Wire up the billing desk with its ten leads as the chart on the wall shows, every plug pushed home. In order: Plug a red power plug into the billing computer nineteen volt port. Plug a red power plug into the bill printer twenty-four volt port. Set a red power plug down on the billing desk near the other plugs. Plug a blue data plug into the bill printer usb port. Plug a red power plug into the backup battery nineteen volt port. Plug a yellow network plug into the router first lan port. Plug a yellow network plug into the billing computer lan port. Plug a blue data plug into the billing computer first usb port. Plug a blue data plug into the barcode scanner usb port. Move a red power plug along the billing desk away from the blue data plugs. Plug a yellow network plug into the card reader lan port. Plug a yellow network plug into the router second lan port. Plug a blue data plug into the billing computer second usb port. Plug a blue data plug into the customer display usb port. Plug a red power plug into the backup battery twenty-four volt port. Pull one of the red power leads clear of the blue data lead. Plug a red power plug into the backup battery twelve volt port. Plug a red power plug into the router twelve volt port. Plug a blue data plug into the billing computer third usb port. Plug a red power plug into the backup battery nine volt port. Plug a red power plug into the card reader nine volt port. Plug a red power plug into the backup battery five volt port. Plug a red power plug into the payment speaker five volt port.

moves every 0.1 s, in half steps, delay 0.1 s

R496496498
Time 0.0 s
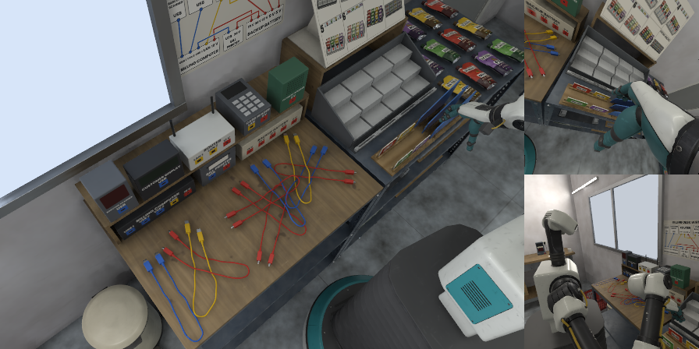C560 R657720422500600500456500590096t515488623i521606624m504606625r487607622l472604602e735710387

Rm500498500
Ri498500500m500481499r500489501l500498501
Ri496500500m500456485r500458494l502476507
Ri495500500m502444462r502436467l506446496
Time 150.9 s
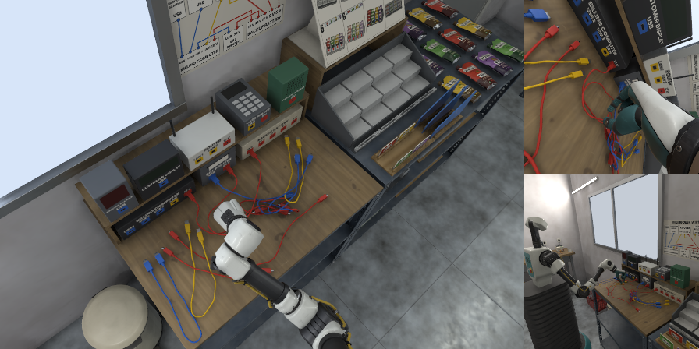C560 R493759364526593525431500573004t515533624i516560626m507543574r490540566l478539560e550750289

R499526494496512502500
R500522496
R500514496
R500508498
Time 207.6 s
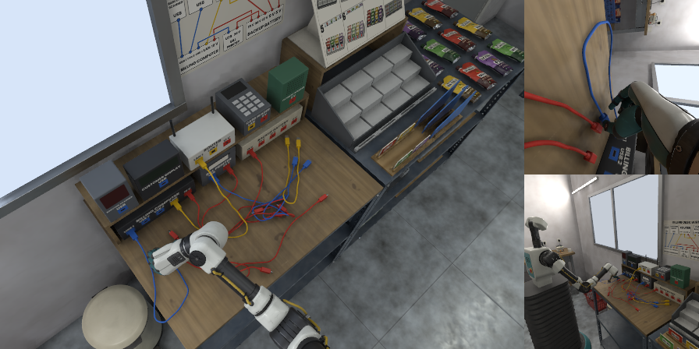C560 R438774343445571544438500422013t513527624i515567625m507543574r490540566l478539559e533749286

R504506504
R502506502t504498501
R500504498t504500501
Rt501501500
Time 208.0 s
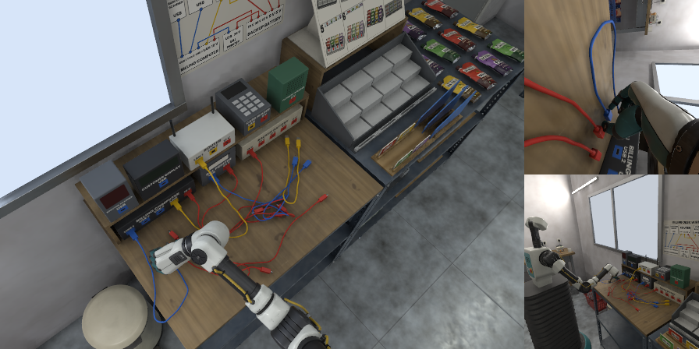C560 R439776344445571544438500422016t516525625i515567625m507543574r490540566l478539559e533749287

Rt500502500
hold
Rt500503499
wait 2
R500498498t500504500i500496500
R502498500
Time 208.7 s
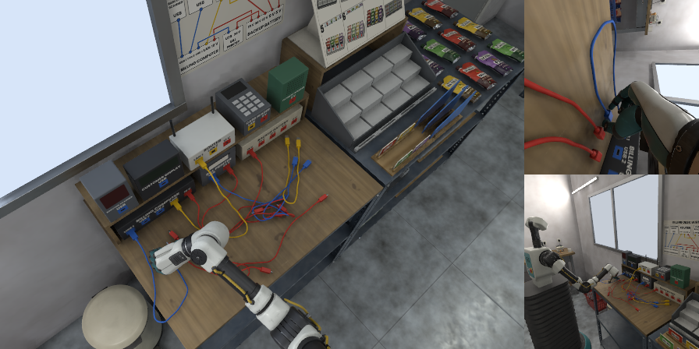C560 R439776344445571544438500422012t515528624i515566625m507543574r490540566l478539559e533749287

Ri500496500
Rt500503500i500495500
Rt500503500
Ri501494500
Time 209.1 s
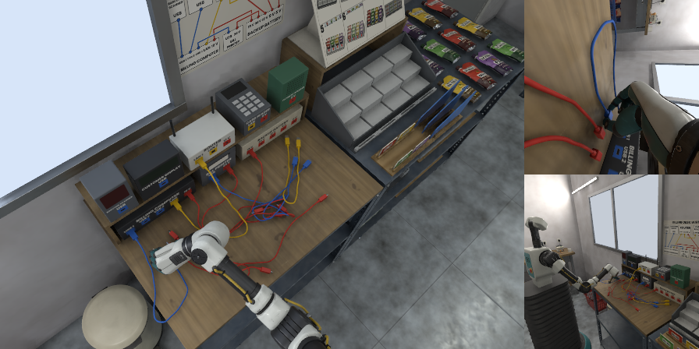C560 R439776344444571544438500422007t515532624i515564626m507543574r490540566l478539559e533749287

Rt500503500i501493499
Rt501504499i501493498
Rt502514495i503484494m500500498r500501498l501500498
Rt503524490i505476489m500500497r500500497
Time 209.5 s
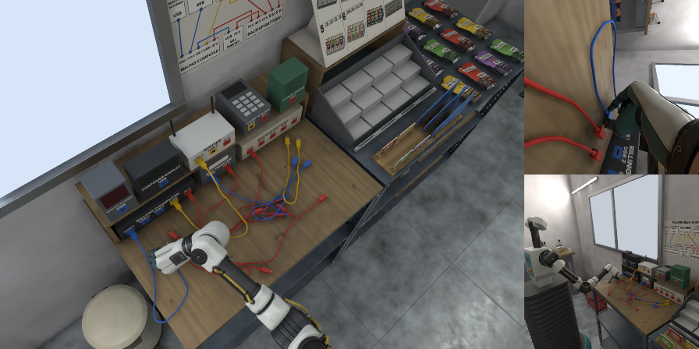C560 R439776344444571544438500422004t515533624i515561626m507543573r490540566l478539559e533749287

Rt503525489i505474488m500500497l501501497
Rt503525490m500500497r500500497
Rm500500497r500500497l501500498
R502492498m500500497r500500497l500500498
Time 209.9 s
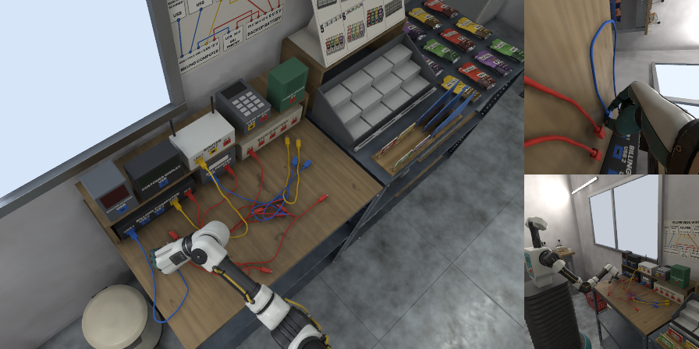C560 R439776344444571544438500422003t515534624i516560625m507544570r490540562l479540556e533749287

R502482498m500500497r500500497l500500498
R500470498t502521492i504478491m500500497l500500498
R498462498t501514496i502485495m500500497r500501497l500501498
R500464496t501510497i502488496m500500497l500501498
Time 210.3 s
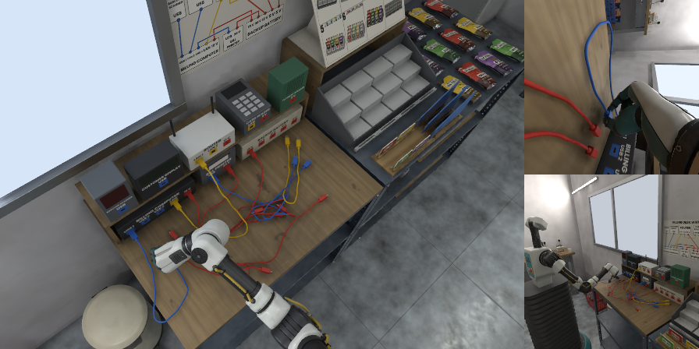C560 R439772345445571544438500422003t515534624i516560625m507544566r490540559l479540554e534749288

R500470496m500500497r500501498l500501498
R500476498i502488496m500501498
R500482500r499501499l500501499
R502488498
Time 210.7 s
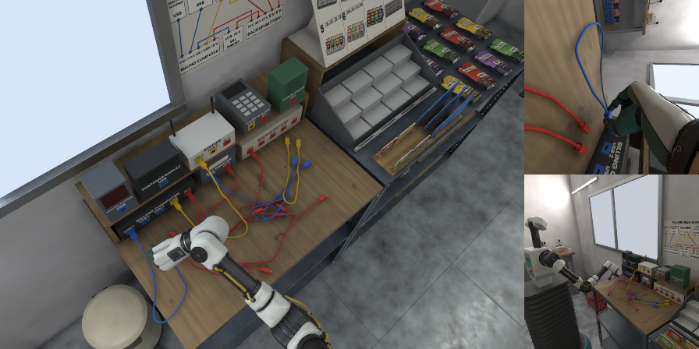C560 R439767345445571544438500422004t515533624i516560625m507544563r490541557l478541551e533748289

hold
Rr500501499
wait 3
R500478498
R498458498502502500500
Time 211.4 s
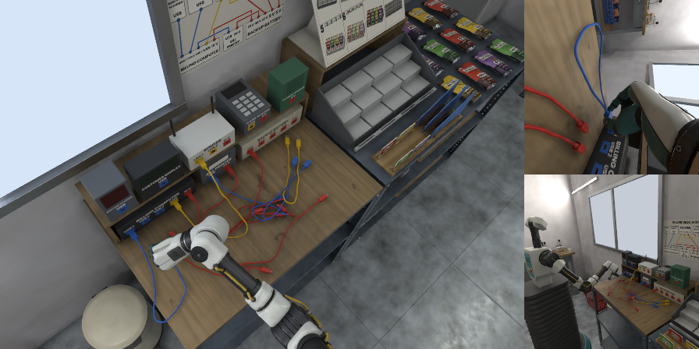C560 R439767344445571544438500422004t515533624i516560625m507545563r490542556l478542551e533747289

R496432498502506500500
R494420497500510500500
R486404499500512500500
R478400502500514500500
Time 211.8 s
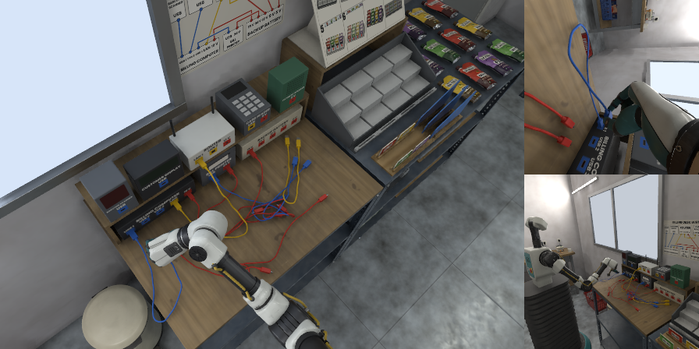C560 R438753345447571547434500425004t515533624i516560625m507545563r490542556l478542551e529745291

R467404511500518500500
R462424518500518500500
R459452528500514500500
R463480532500510500500
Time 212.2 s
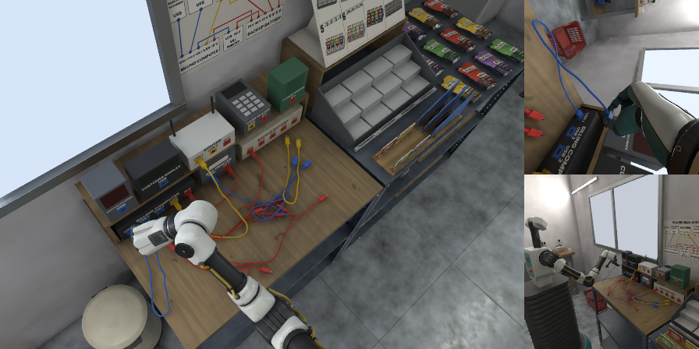C560 R433738347452571552427500432004t515533624i516560625m507545563r490542556l478542551e520740292

R473496529500506500500
R482498520t501514496i502485495r500501500
R491498509t501512496i502487496m500501499
R494498503i502488496
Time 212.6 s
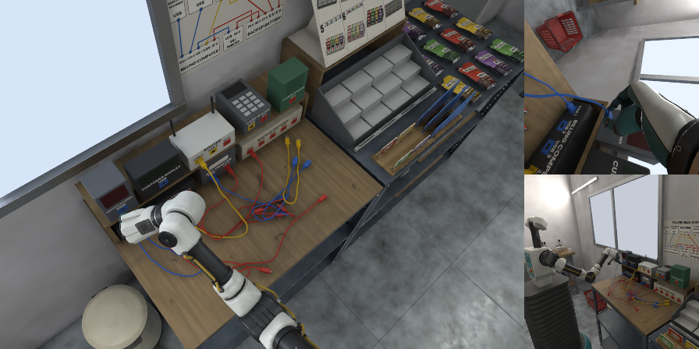C560 R427736354455571554424500435004t515533624i515560625m507545563r490543556l478542551e513734293

R498498500
Rt501511497
R500496498502500500500
hold
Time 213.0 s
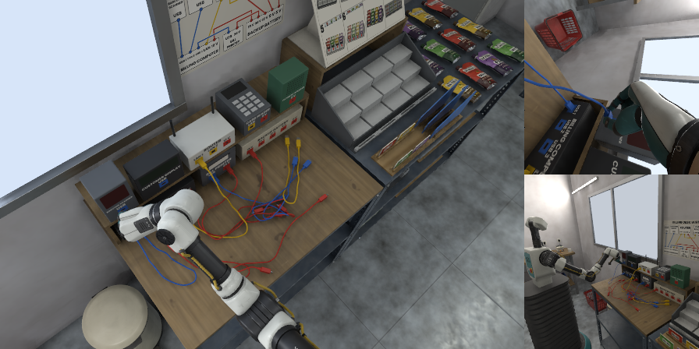C560 R426736355454571554424500435005t515534624i515560626m507546562r490543556l478542551e512733293

hold
hold
hold
R496496504496500500500
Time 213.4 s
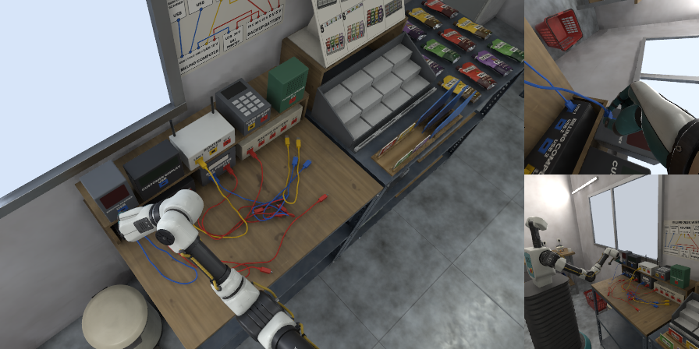C560 R426736355455570554424501435005t515533624i516560625m507546562r490543556l478542551e512733293

R491496511492500501500
R489494513
R491496509
R492494505
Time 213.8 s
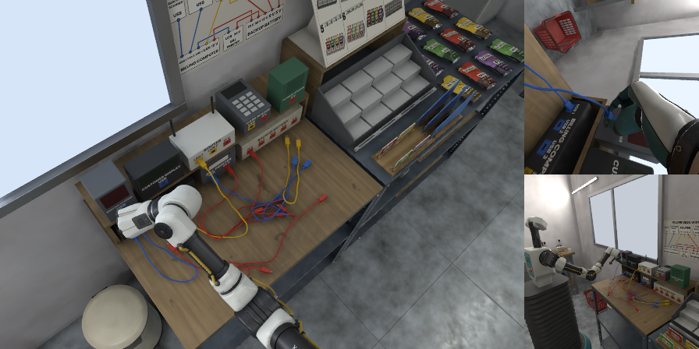C560 R424736357454572552424498435005t515533624i516560625m507546562r490543556l478542551e510730295

R494494503
hold
R498498500t500515495i502486495
Rt501518494i503484494
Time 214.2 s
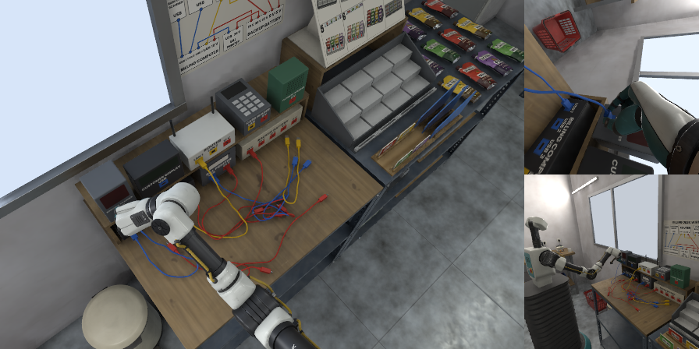C560 R423736358454572552424498435005t516533624i516560625m507546562r490543556l478542551e510729295

Rt501520493i503481493
Rt501522491i504479491
Rt501525490i504476490
Rt502525489i505475489
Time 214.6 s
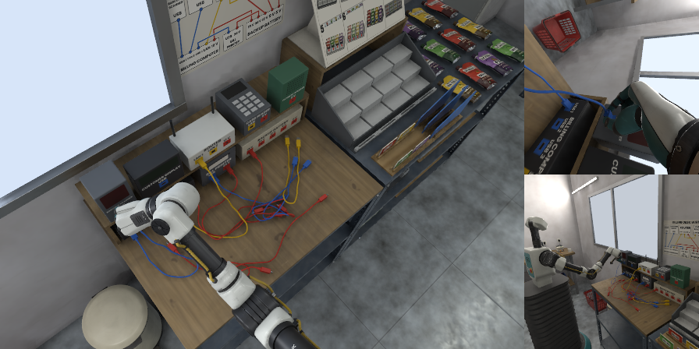C560 R423736358454572552424498435004t516534624i516560625m507546562r490543556l478542551e510729295

hold
hold
hold
hold
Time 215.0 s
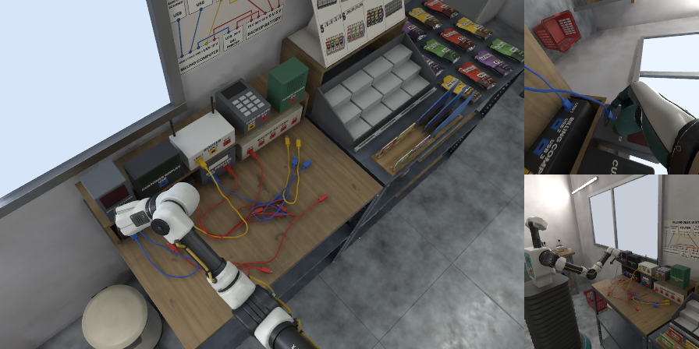C560 R423736358454572552424498435003t516535623i515560625m507546562r490543556l478542551e510729295

R498496504494500503500t503531486i507468484
R497496510490500505500t503532485i507467483
R495496515t503533484
R496498517
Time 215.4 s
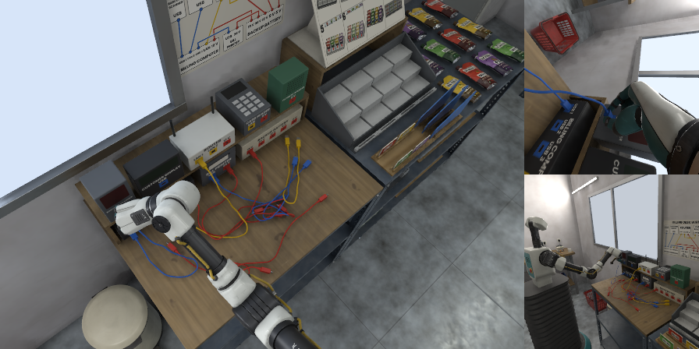C560 R423736359453574548424494435003t516535623i516560625m507546562r490543556l478542551e510727297

R496498519500502500500
R496498520
R498498518
R502498518
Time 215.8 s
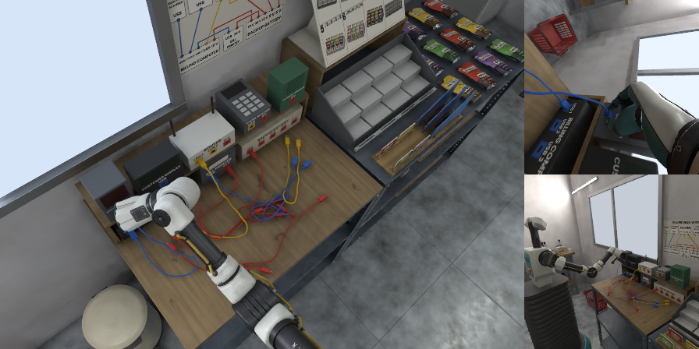C560 R422736360453574547424493435003t517536623i516561625m507546562r490543556l478542551e509725298

R500498516t503531485i507465482
R497498512
R494498505
R496498496
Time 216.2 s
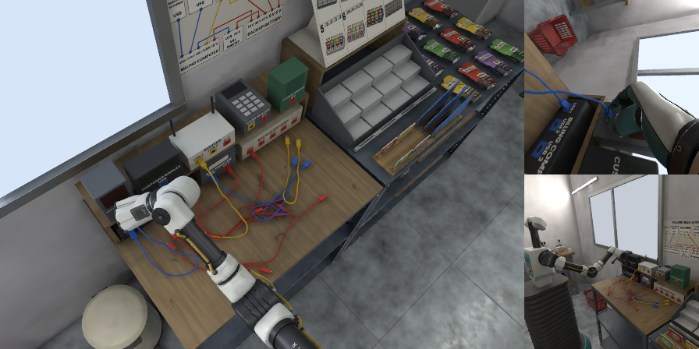C560 R422736360453574547424493435002t517536623i516561626m507546562r490543556l478542551e509725298

R497496494
R501496492
hold
hold
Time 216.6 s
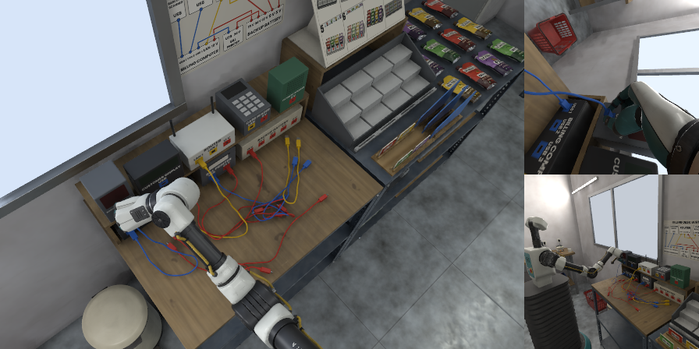C560 R422736360453574548424494436003t516536623i515561625m507546562r490543556l478542551e510727297

Rt502525489i505472487r500500499l500500499
Rt502518493i504480492r500501499
Rt501514495i503483494
Rt500507498i500491497r499500500
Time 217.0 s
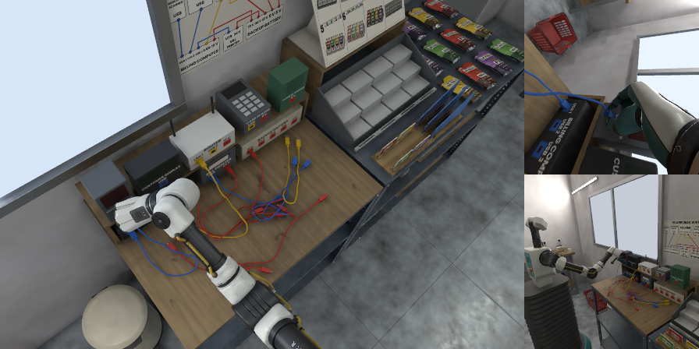C560 R422736359453574549423494436003t516535623i517561626m507546562r490543555l478542550e510727297

Rt500501500i499500500r500499501l500500501
Rt500499500i499502500
Rt500497500i499504500
Rt500493500i499507500m500500502r500499502l501499502
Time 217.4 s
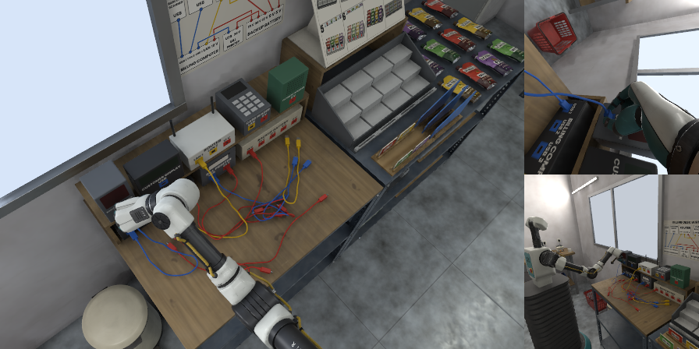C560 R422736359453574549423494436006t516533624i516562626m507546562r490543556l478542551e510727297

Rt500492500m500497504r500499504l501499503
Rt500494500m500499505l501498505
Ri500501499m499498507r500497504l500499503
Rt499500500m499500506r500499505l501498503
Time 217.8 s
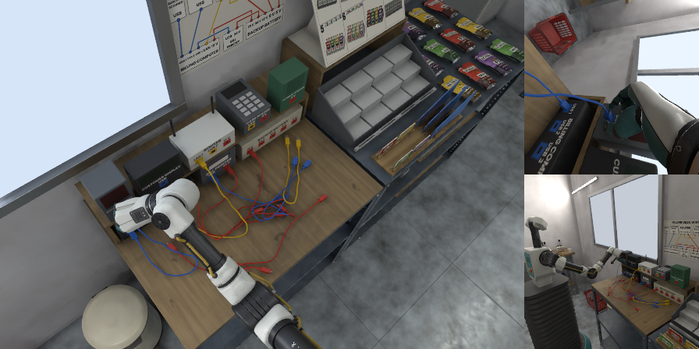C560 R422736359453574548423494436016t516525624i515569626m507543566r490542560l478541554e510727297

Rm499500505r500499505l501499503
R507490491m500501503
R518478478m500500502r500500502l500500502
R537474464m500500502
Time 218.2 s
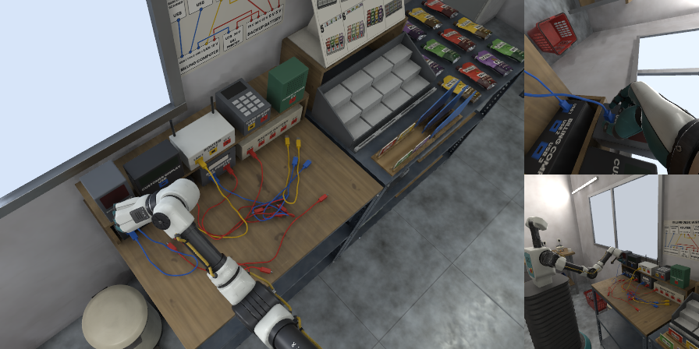C560 R423735358453574548423494436017t515525624i515569625m506543572r490540565l479539558e511729297

R556484454502498500500m500500502l500500501
R570512459502494500500
R578544474504490500500
R574570493504488498500
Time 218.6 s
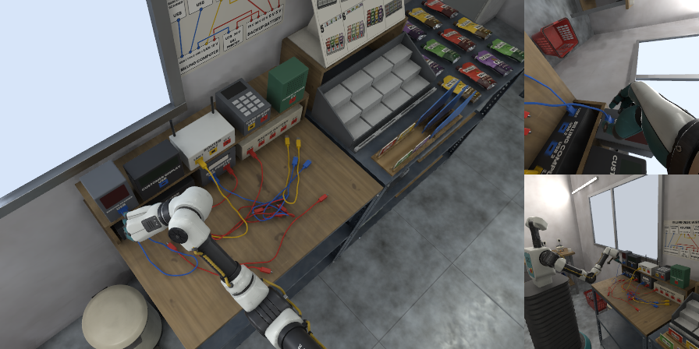C560 R435735351452573549425494434016t515525624i515569625m506543574r490540566l479539559e525739296

R563584510506488497500
R547582524506490499500
R533578529504490500500
R521568528504490500500
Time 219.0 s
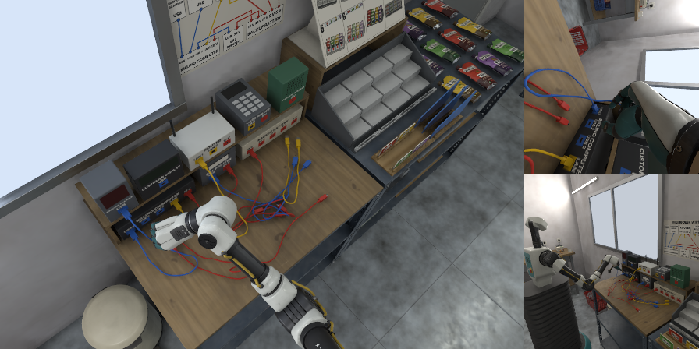C560 R446752354449572548430498428016t515525624i515569625m506543574r490540566l479539559e539742298

R511558525504492500500
R504546520504494500500
R499530510
R498518502
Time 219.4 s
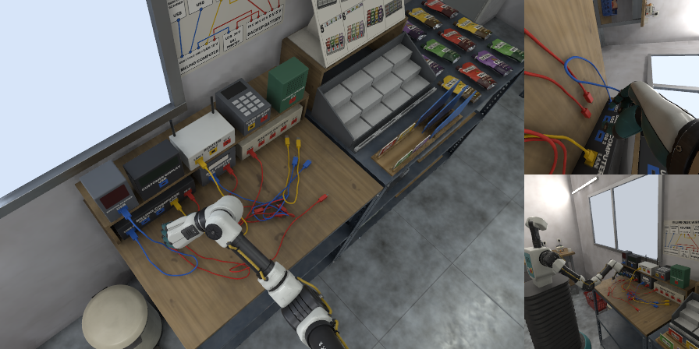C560 R448764359447571546434500425016t515525624i515569625m506543574r490540566l479539559e539742298

R500510498
R502506498
hold
hold
